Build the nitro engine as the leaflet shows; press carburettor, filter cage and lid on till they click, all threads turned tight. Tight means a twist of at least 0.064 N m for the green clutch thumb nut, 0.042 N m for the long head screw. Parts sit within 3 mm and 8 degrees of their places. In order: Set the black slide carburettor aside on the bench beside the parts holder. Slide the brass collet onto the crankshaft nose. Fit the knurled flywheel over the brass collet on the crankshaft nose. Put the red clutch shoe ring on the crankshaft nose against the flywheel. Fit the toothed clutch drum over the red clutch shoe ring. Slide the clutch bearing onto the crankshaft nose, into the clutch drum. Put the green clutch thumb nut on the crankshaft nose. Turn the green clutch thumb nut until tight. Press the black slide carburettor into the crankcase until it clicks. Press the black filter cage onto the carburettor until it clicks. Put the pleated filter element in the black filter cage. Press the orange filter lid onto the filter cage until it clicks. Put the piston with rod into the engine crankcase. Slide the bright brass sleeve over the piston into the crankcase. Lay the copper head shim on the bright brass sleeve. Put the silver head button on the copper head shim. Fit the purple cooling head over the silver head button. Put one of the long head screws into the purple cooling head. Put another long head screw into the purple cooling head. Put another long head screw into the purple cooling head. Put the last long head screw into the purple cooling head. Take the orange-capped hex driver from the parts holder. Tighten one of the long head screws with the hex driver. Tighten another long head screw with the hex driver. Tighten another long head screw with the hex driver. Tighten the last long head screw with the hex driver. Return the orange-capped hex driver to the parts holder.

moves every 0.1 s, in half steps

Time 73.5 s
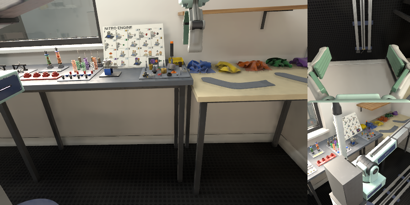C527 R522516353500600500505500600096e498466355

hold
R497500506500498500500
R489498515500496500500
R473496534500490500500
R455494556500484500500
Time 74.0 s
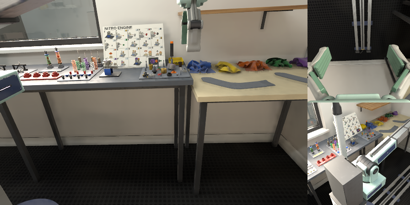C527 R521516355500600500503500600096e497466356

R435492584500476500500
R415490608500470500500
R401486627500462500500
R389486636500458500500
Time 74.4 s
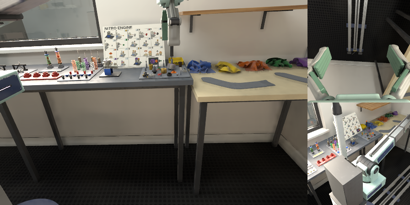C527 R509515369500600500489500599096e485465369

R386484640500454500500
R382484643500452500500
R380484643500450502500
R380484643502448502500
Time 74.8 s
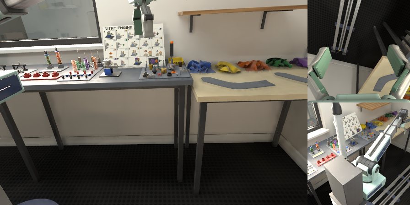C527 R492512391501600499465501593096e468463388

R382482643502446502500
R382480643502444502500
R386480642500442502500
R390480642500440500500
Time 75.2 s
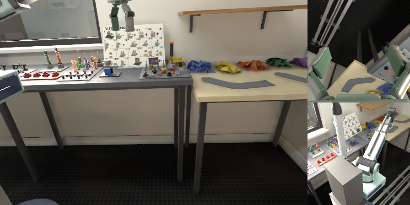C527 R474509413500600500439500579096e451461406

R401480631500444500500
R416484616502450502500
R435486590502462502500
R454490566502472502500
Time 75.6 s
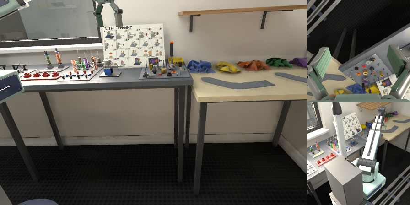C527 R460507432500600499419501559096e439459421

R472494543502482502500
hold
hold
hold
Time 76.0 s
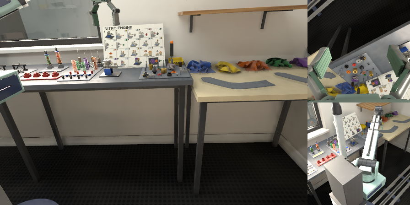C527 R456506437500600500415500553096e436459425

R500500500500500500500
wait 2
B503500502
B509500507
B519500515
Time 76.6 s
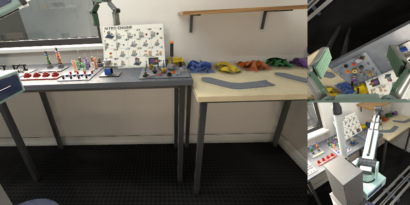C527 R457506438500600500415500552096e437459426

B530501523
B540500530
B548499536
B555498541
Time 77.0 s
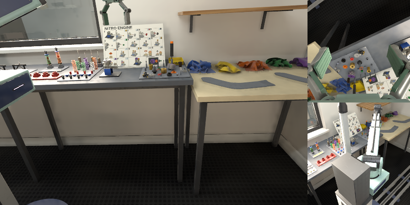C527 R466506448500600500411500545096e447459435

B561496545
B566493549
B569491552
B571488553
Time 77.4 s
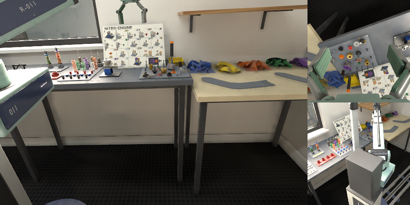C527 R481506463500600500405500532096e464459448

B570485553
B568483552
B564481550
B559480547
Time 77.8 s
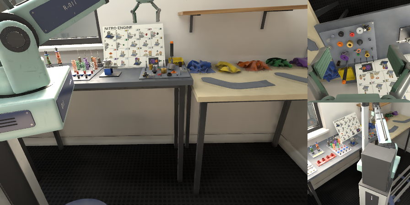C527 R494506478500600500402500518096e480459460

B552481542
B545482537
B537483531
B529486524
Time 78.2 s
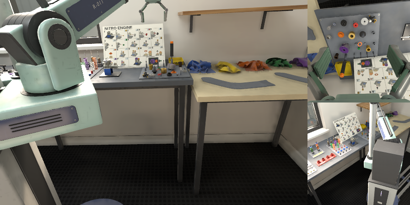C527 R502506487500600500400500507096e490459468

B519490517
B510495509
hold
hold
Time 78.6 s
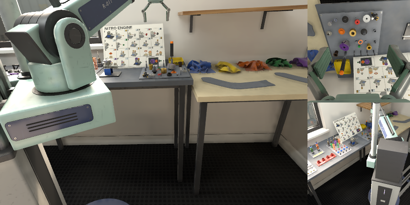C527 R504506490500600500400500503096e493459470

hold
hold
hold
hold
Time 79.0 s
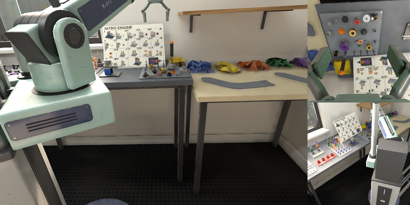C527 R504506490500600500400500504096e493459470

hold
R496514500500496498500
R488534501502490496500
R476568502503482494500
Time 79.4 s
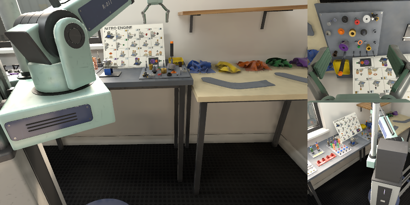C527 R504509490501600500400501501096e492460470

R464600501505472490460
R456628502507464485460
R450646502507458483460
R446656503506456481460
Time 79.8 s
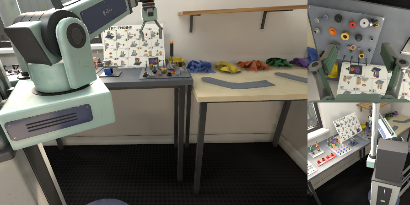C527 R497528491508600504402508483065e484475467

R444658503504454482464
R444656503504456482500
R450650502502458482500
R460632501503466486500
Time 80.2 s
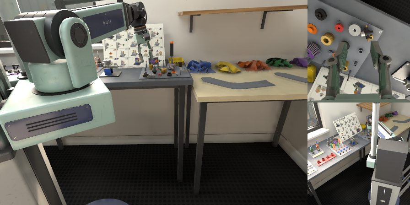C527 R489552491516598508410518461042e472496463

R472610502501474488500
R484578503
R494550503502492496500
R500526502
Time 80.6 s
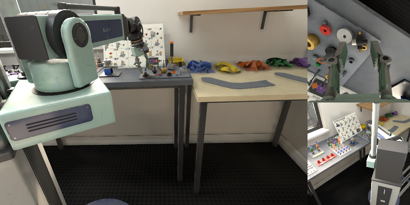C527 R486564492520598510414522453042e467508462

hold
hold
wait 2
R500506502
R500514502502502498500
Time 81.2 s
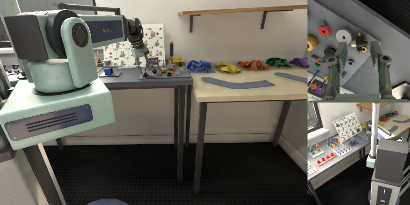C527 R486565492519597511415522453042e467510462

R502522502
R502526502502502496500
R502524502
R502518504
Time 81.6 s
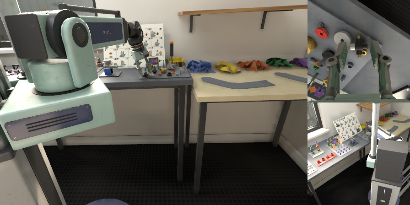C527 R487569492521597511415524454042e467513462

R502510502
hold
hold
R500502500500500500485
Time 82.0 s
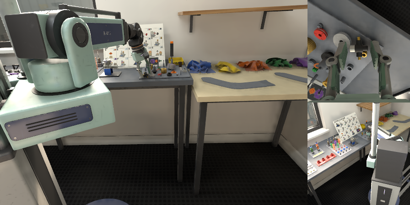C527 R487570492521597512415524454042e467514462

hold
hold
R500500500
hold
R500500500500500500494
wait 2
R500494500
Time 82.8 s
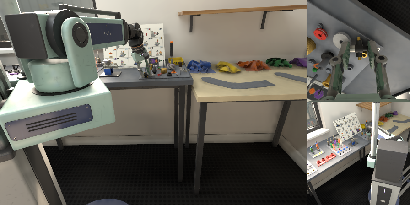C527 R487570492522597512415524454032e467514462

R498488500498502502500
R492478503494508505500
R482470504487516507500
R465470509477528510500
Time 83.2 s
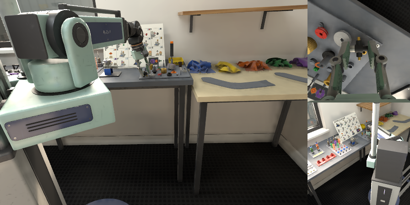C527 R486568492521597510413523455032e467511464

R449476512465540515500
R435490516457552518500
R429504518453556518500
R435518516455552514500
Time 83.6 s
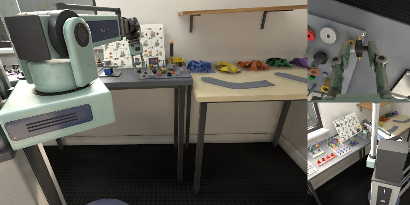C527 R477565494511598486403508475032e465509478

R445528513459544510500
R463532509470532507500
R478532504480520504500
R490526503
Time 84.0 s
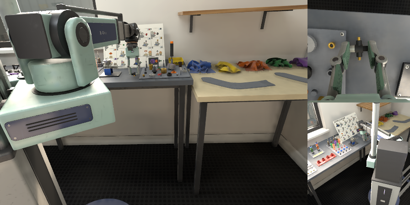C527 R470570496502594467400501494032e464515491

R496518500
hold
hold
hold
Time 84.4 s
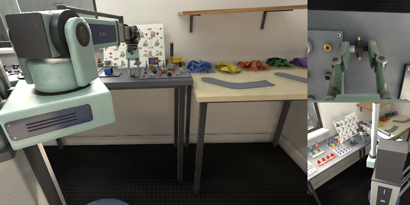C527 R470572496502594465400500496032e464517492

hold
hold
R498502500500500500510
R498502500500500500507
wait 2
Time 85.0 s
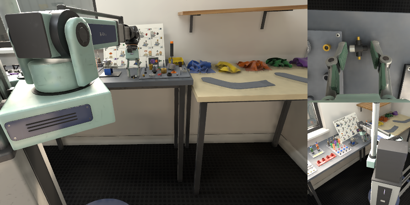C527 R470572496502594465400500496042e463517492

hold
R500494500
R500486500502502500500
R504476500503510494500
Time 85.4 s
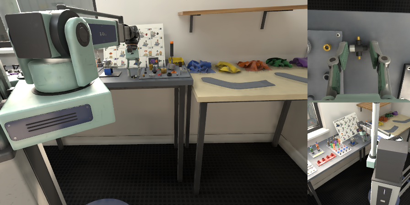C527 R470572496502594465400500496039e463517492

R506470499507520487500
R512472499512536475500
R518476498517552462485
R524480498522566454500
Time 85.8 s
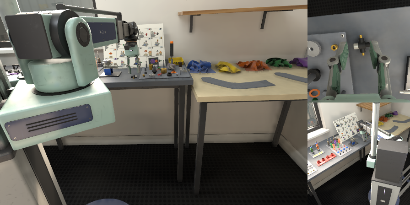C527 R471567496506595469401510512039e462512489

R526484498528576449500
R528488498534582447500
R530488497538584449500
R530488497544584450500
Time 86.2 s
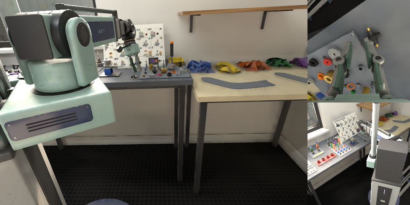C527 R475565496522595478421530553024e458511484

R530488497548584452500
R528488498550584455500
R528488498555582457500
R528490498555578461500
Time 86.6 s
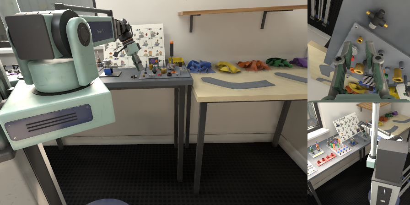C527 R479564495536593488455529584024e454510477

R526496498555572465500
R522506498548560472500
R516518499538546479500
R510524499525530488500
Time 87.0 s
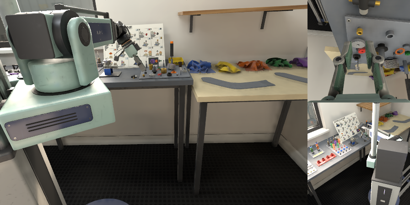C527 R483564495551586497496506600024e451513472

R506524499
R502518500506506497500
hold
hold
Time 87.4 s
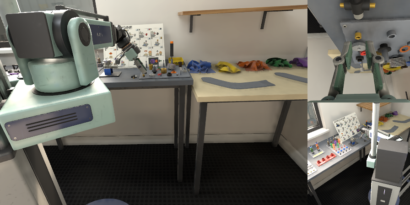C527 R484567495553585499503500600024e451516471

hold
hold
R498508498
R498514498
R498518498
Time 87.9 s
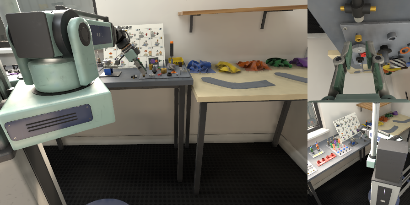C527 R484568495553585499503500600024e450517471

R498518500
hold
R498508500500500500476
hold
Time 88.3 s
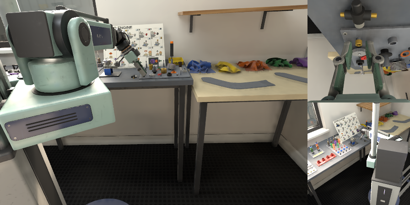C527 R484570495553585499503500600024e450519471

hold
R500500500
hold
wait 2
R500494500
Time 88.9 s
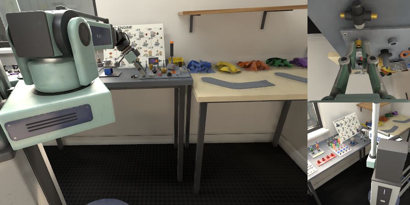C527 R484570495553585499503500600010e450519471

R500488500
R498478502500500504500
R496470504501500508500
R491470511500500522500
